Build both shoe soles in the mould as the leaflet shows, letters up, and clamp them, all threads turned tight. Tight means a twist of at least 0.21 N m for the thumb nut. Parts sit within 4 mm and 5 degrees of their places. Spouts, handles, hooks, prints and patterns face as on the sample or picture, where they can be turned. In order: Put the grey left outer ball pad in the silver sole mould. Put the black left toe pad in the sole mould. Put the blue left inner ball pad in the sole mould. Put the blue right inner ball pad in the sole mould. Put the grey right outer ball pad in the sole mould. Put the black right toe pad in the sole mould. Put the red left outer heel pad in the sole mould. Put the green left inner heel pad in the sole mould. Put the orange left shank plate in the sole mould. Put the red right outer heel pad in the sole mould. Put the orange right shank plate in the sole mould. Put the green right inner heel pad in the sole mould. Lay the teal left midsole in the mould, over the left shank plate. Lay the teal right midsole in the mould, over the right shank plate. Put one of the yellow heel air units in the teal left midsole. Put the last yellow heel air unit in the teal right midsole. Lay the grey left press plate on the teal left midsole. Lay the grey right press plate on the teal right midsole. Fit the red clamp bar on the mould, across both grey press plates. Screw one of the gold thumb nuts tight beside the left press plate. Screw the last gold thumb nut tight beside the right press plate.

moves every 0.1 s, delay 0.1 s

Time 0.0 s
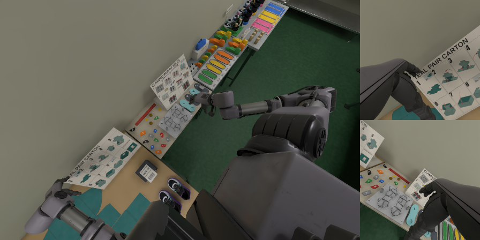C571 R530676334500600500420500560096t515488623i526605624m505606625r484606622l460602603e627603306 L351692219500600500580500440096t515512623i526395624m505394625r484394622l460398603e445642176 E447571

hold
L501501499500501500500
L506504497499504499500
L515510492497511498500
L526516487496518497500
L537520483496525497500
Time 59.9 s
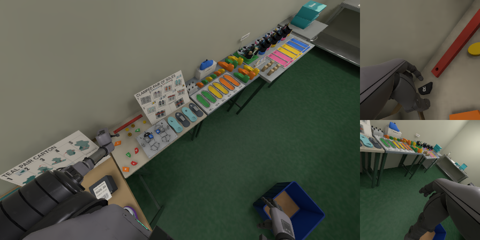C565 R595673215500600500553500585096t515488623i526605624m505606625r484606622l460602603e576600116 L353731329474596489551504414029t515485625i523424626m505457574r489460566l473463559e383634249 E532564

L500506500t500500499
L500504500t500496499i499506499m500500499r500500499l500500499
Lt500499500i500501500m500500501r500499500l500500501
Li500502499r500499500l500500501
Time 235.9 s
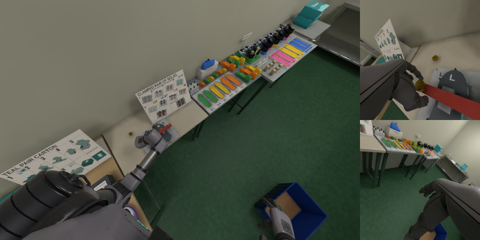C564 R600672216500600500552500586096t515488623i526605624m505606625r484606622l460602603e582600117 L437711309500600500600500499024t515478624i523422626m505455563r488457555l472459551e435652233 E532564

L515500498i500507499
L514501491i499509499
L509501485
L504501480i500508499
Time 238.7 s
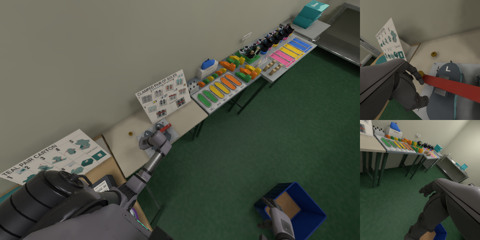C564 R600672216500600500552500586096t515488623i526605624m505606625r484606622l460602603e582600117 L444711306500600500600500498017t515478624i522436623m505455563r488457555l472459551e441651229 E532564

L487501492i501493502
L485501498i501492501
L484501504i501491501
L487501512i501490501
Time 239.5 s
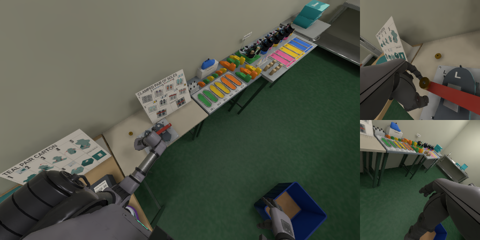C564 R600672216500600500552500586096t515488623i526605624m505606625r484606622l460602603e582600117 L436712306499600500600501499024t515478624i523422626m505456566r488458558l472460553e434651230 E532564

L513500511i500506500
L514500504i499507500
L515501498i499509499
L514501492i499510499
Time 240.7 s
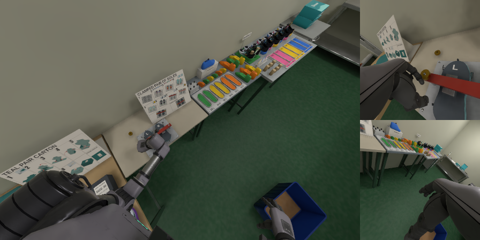C564 R600672216500600500552500586096t515488623i526605624m505606625r484606622l460602603e582600117 L440712302500600500600500499017t515478624i522436624m505456566r488458558l472460553e438651226 E532564

L488500513i501490502
L492499519i501489502
L499499522i501492501
L506499521i500499500
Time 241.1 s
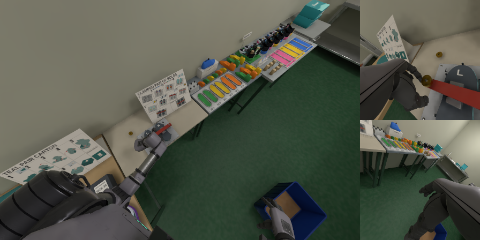C564 R599672216500600500552500586096t515488623i526605624m505606625r484606622l460602603e582599117 L436712304499600500600501500022t515478624i523426626m505456566r488458558l472460553e434651229 E532564

L511500515i500503500
L514500509i500506500
L515500503i499507500
L514501496i499509499
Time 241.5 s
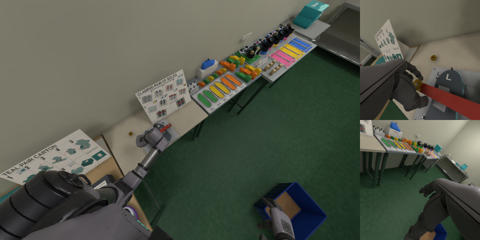C564 R600672216500600500552500586096t515488623i526605624m505606625r484606622l460602603e582600117 L438712311500600500600500499024t515478624i523422626m505456566r488458558l472460553e437652234 E532564

L512501490i499507499
L508501484i499507499
L504501479i500505499
L497502480
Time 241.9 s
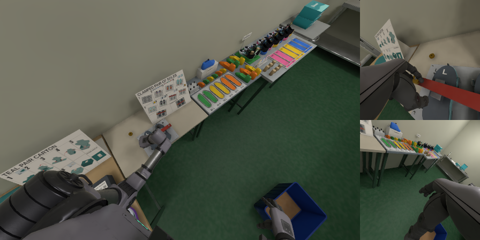C564 R600672216500600500552500586096t515488623i526605624m505606625r484606622l460602603e582600117 L444711309500600501600500499019t515479624i522432625m505456566r488458558l472460553e441652232 E532564

L492502482i500498500
L490501484i500496501
L490500485i501495501
L489500492500499500500i500496501m500500501r500500501l500501501
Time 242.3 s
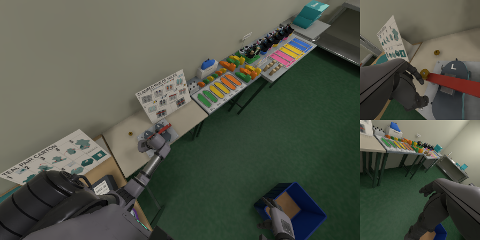C564 R600672216500600500552500586096t515488623i526605624m505606625r484606622l460602603e582600117 L442712301500600500600500499018t515478624i522434625m505456566r488458558l472460553e439651225 E532564

L486500500500498500500i500497500m500500504r500501504l500501504
L482500514500496500500m500500506r500501505l500501504
L482499524500495500500i500499500m500500506r500501505l500501504
L489499523500495500500m500500504r500501504l500501503
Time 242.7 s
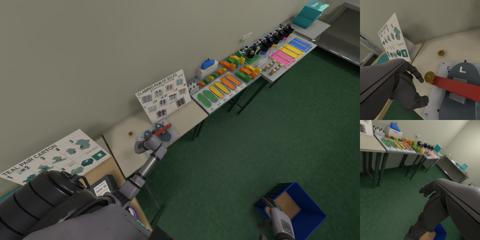C564 R600672216500600500552500586096t515488623i526605624m505606625r484606622l460602603e582600117 L436712301500600500600500502020t515478624i523429625m505457569r489459561l473461556e434651226 E532564

L497500515500497500500
L501501505500498500500m500500501r500500502l500500502
Lm500500501
hold
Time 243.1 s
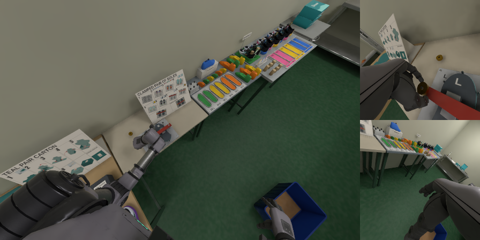C564 R600672216500600500552500586096t515488623i526605624m505606625r484606622l460602603e582600117 L433712308500600500600500507020t515478624i523429625m505457573r489460565l473462559e432651233 E532564

hold
Lt500499500i500501500
Lt500496500i499504500
L500499500
L500499500500501500500t500496500i500504500
L500500500500511500500t500496500i500499500
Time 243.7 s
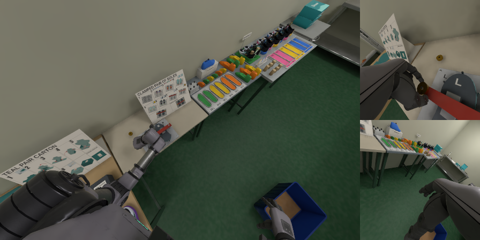C564 R600672216500600500552500586096t515488623i526605624m505606625r484606622l460602603e582600117 L433712308500600500600500507017t515476624i522431626m505457574r489460566l473462560e432651233 E532564

L500500500500523500500t501494499i500507498
L499501499500538500500t502483495i499518494m500500497r500500497l500500497
L498501500500549500500t502474491i498527490
L497500500500555500500t503468487i498531486m500500497r500500497
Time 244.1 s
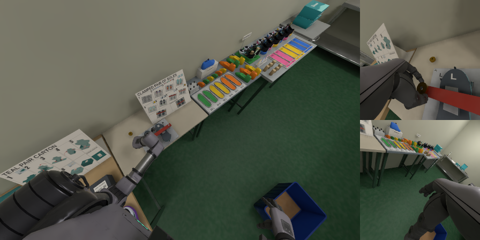C564 R600672216500600500552500586096t515488623i526605624m505606625r484606622l460602603e582600117 L433712308500600500597500478013t516473624i522433625m505457574r489460565l473462559e429650226 E532564

L497500500500556500500t504465485i497534484m500500497r500500497l500500498
L497500500500556500500t506461481i497536481m500500497l500500498
L497500501501556500500t507459479i497537479m500500497r500500497l500500498
L497500502501556500500m500500497r500500497l500500498
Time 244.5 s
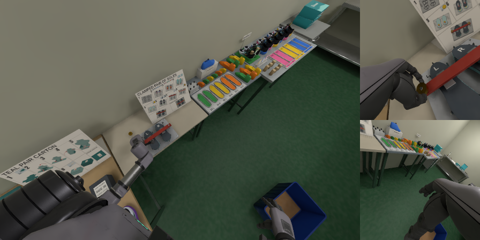C564 R600672216500600500552500586096t515488623i526605624m505606625r484606622l460602603e582600117 L433712308500600499554500416011t513472624i522435625m505457569r489460561l473462556e414645214 E532564

L497500502500557500500m500500497l500499498
L498499503500555500500t509460480m500500497r500499497l500499498
L498499503500553499500
L498499504500545499500m500499498l500499498
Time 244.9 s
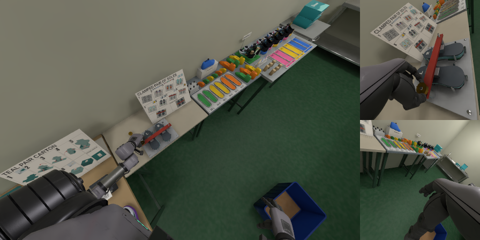C564 R600672216500600500552500586096t515488623i526605624m505606625r484606622l460602603e582599117 L433712308499600500478500402011t512472623i522435624m505457566r488459558l473461553e394636216 E532564

L498499504500536500500m500499498r500499499
L499499503500527500500
L499499503500522500500
L500499504500519500500
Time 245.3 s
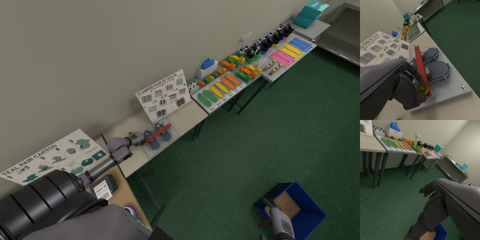C564 R600672216500600500552500586096t515488623i526605624m505606625r484606622l460602603e582600117 L433712309500600500432500426011t513472623i522435624m505456563r488458556l472460551e381628227 E532564

L500499504500518500500
L500499504500519500500
L500499504500519500500
L500499504500519500500
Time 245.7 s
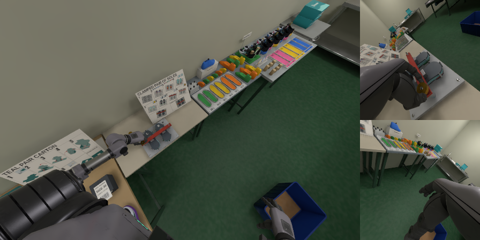C564 R600672216500600500552500586096t515488623i526605624m505606625r484606622l460602603e582600117 L433712309500600500416500446011t513472623i522435624m505456563r488458556l472460551e377625235 E532564

L500499504500519500500
L500499504500518500500
L501499504500518500500
L501499504500519500500
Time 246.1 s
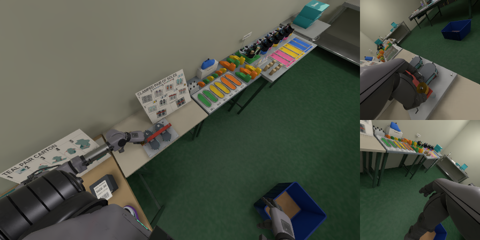C564 R600672216500600500552500586096t515488623i526605624m505606625r484606622l460602603e582600117 L433712309500600500405500469011t513472623i522435624m505456563r488458556l472460551e375623243 E532564

L501499504500518500500
L501499504500519500500t509460480m500499500r500499500l500499500
L501499504500519500500
L502499504500519500500
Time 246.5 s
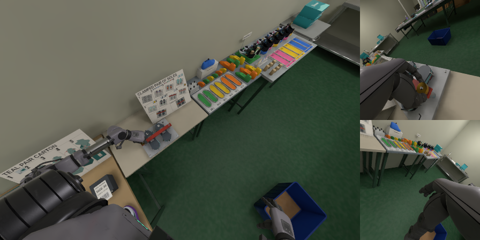C564 R600672216500600500552500586096t515488623i526605624m505606625r484606622l460602603e582600117 L433712309500600500400500495011t513472623i522435624m505455563r488458556l472460551e376624248 E532564

L502499503500518500500
L502499503500518500500
L502499503500519500500
L502499503500519500500
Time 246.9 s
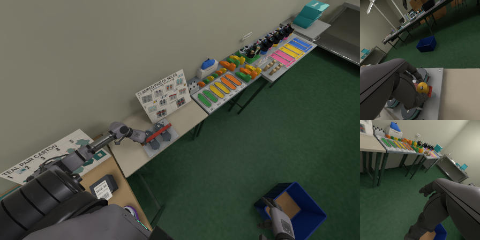C564 R600672216500600500552500586096t515488623i526605624m505606625r484606622l460602603e582600117 L433712309500600500401500517012t515472624i522435624m505455563r488457556l472460551e380626252 E532564

L502499503500519500500
L502499502500518500500
L501499502500518500500
L501499502500513500500
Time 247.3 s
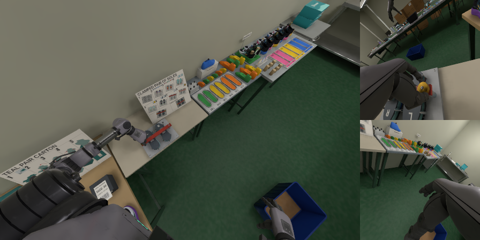C564 R600672216500600500552500586096t515488623i526605624m505606625r484606622l460602603e582600117 L434712309500600500410500544012t519472624i522435624m505455563r488457556l472460551e385630256 E532564

hold
Lt501459479
hold
Lt500466485i498531485
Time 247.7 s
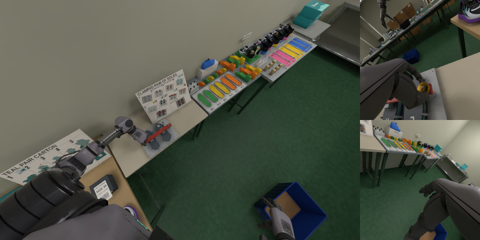C564 R600672216500600500552500586096t515488623i526605624m505606625r484606622l460602603e582600117 L434712309500600500415500553012t520472624i522435625m505455563r488457556l472460551e387632257 E532564

Lt500486496i499513496
L500499501500500500500t501500500i500500501
Lt500501500i500499500
L500500501500499500500t500501500
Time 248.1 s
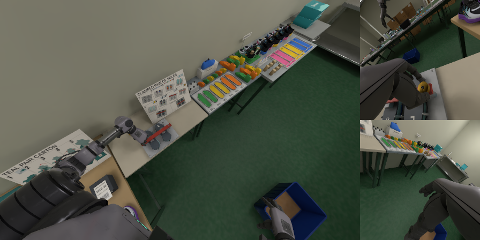C564 R600672216500600500552500586096t515488623i526605624m505606625r484606622l460602603e582600117 L434712309500600500415500553015t520474624i522433626m505455563r488457556l472460551e387632257 E532564

L500500500500490500500i500500499
L499500500500479500500t500502500i500499500
L498500500500465500500t500504500i500497500
L498500500500454500500i500497500
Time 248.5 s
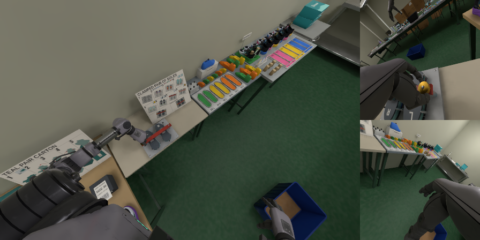C564 R600672216500600500552500586096t515488623i526605624m505606625r484606622l460602603e582600117 L433712310500600500406500535018t520475624i522431625m505455563r488457556l472460551e384630255 E532564

L498500499500448500500t500502500
L498500499501445499500t498502500m500501504r500501503l500501503
L499500499501446499500t497501500m500500506r500502506l501502505
L500500498501450499500t496501500m500500506r500503507l501502506
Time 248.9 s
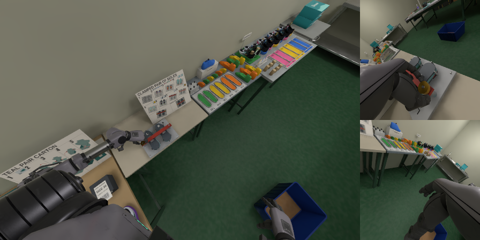C564 R600672216500600500552500586096t515488623i526605624m505606625r484606622l460602603e582600117 L432712310499600499404499473021t520478624i523429625m505455564r488457557l472460552e375623244 E532564

L500500498501450500500m500500506r500502506l500502505
L500500498501450500500t498500500m500501505r500501504
L500500498501449500500m500501504
L500501498501447501500l500500501
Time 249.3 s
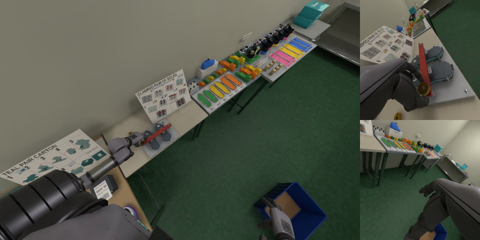C564 R600672216500600500552500586096t515488623i526605624m505606625r484606622l460602603e582600117 L432712309501600499452499412022t516479624i523428625m505456573r489460565l473463559e383630225 E532564

L501501499501451501500r500500501
L501500500502461501500
L500499500501474501500
L499500499500488501500
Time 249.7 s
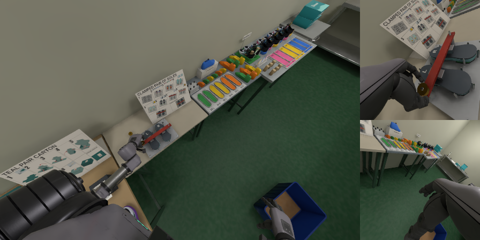C564 R600672216500600500552500586096t515488623i526605624m505606625r484606622l460602603e581600117 L432712309501600500511500401022t515479624i523428625m505456574r489460566l473463559e400638214 E532564

hold
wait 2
Lt500497500i500501500
Lt500496500i500503500
Lt500496500
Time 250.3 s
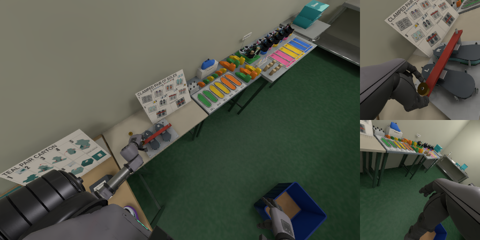C564 R600672216500600500552500586096t515488623i526605624m505606625r484606622l460602603e582600117 L432712308500600500517500401021t515479624i523429625m505456574r489460566l473463559e403640213 E532564

Lt500497500i500503500
Lt500497500i500503500
Lt500502500
Li500503500
Lt500491498i499506498r500500499
Lt502473492i498522492m500500498r500500497l500500498
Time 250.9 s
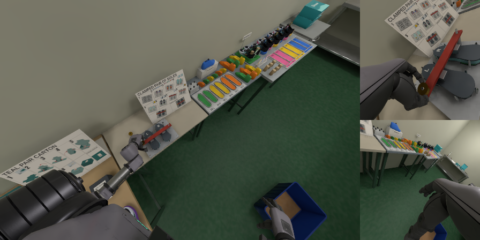C564 R600672216500600500552500586096t515488623i526605624m505606625r484606622l460602603e582600117 L432712308500600500516500401017t515477624i522433625m505456574r489460566l473463559e403640213 E532564

Lt504459483i497535482m500500497
Lt505458480i497538479m500500497r500500497l500500497
Lt506458480i497539478m500500497r500500497
Lm500500497l500500498
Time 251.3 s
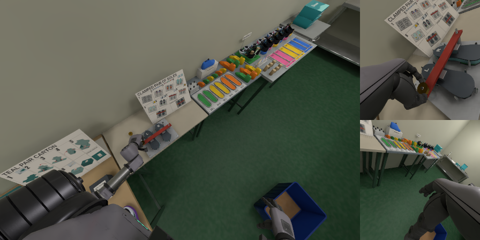C564 R600672216500600500552500586096t515488623i526605624m505606625r484606622l460602603e582600117 L432712308500600500517500401012t514472624i522435625m505456571r489460563l473462557e403640213 E532564

Lm500500497r500500497l500500498
Lm500500497r500499497l500500498
L500500501500504500500
L499500502500511500500m500500497r500499498l500499498
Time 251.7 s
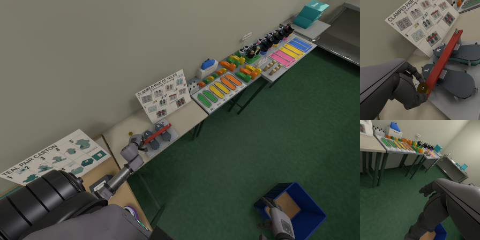C564 R600672216500600500552500586096t515488623i526605624m505606625r484606622l460602603e582600117 L432712308500600500517500401012t514472624i522434625m505456567r489460559l473462554e403640213 E532564

L499501502500517500500
L499501502500519500500m500500497r500499498l500499498
L500500502501515500500
L500500502501509500500
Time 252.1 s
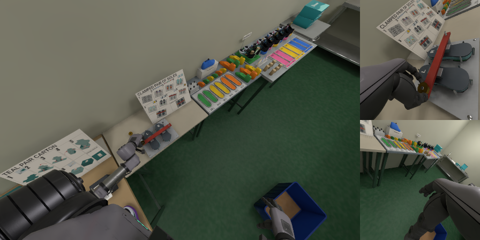C564 R600672216500600500552500586096t515488623i526605624m505606625r484606622l460602603e582600117 L432712308500600500496500400012t516473624i522435624m505456564r488458557l473461552e398638214 E532564

Lm500499499r500499499l500499499
L500500501500499500500
hold
hold
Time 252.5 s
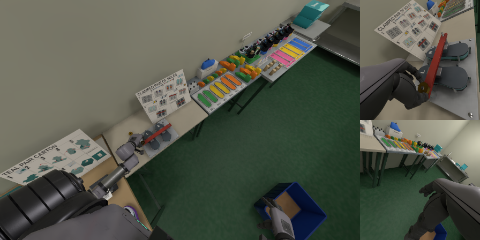C564 R600672216500600500552500586096t515488623i526605624m505606625r484606622l460602603e582600117 L432712308500600500494500400013t517473624i522434625m505455563r488457556l472461551e397637215 E532564

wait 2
Lt502471489i498527488
Lt500493498i499507498
Lt500501500i500499500
hold
L500500500i500499500
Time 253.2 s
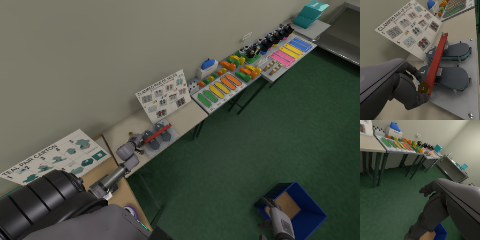C564 R600672216500600500552500586096t515488623i526605624m505606625r484606622l460602603e582600117 L432712309500600500494500400014t517474624i522434625m505455562r488457556l472460551e397637215 E532564

Lt500499500i500499500
Lt500502499i500496500
L500500500t499508499i501491500m500501504r500501504l500501503
Lt498510500i501491501m500501506r500501505l500502505
Lt498506501i500495501m500500506r500501506l501502505
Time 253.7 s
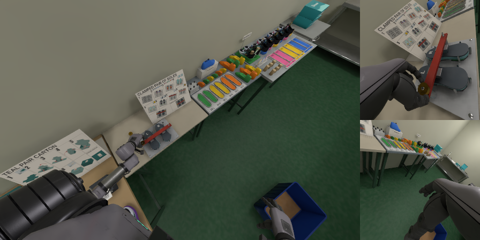C564 R600672216500600500552500586096t515488623i526605624m505606625r484606622l460602603e582600117 L432712309500600500494500400021t517478624i523429625m505455563r488458556l472461552e397637215 E532564

L500499500t499501501m500500506r500501505l500501505
L500494500i500501500m500500505r500501505
L499489501500499500500m500501504r500501504
L496485503500494500500m500500503l500500501
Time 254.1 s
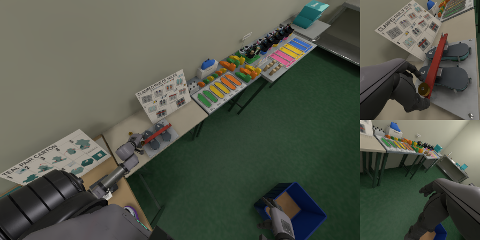C564 R600672216500600500552500586096t515488623i526605624m505606625r484606622l460602603e582600117 L432711309500600500494500400029t515484625i523424626m505456571r489459564l473463558e396637215 E532564

L490485507500486500500
L482491514500474500500m500500501
L475497519500464500500
L471501523500457500500
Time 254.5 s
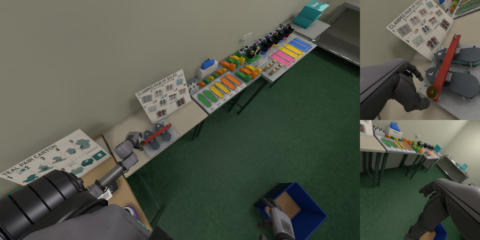C564 R600672216500600500552500586096t515488623i526605624m505606625r484606622l460602603e582600117 L429706310500600500507500400028t515483625i523424626m505456574r489460566l473463559e394636217 E532564

L468504524500454500500
L466512525500452501500
L467520524500453501500
L467529525500452501500
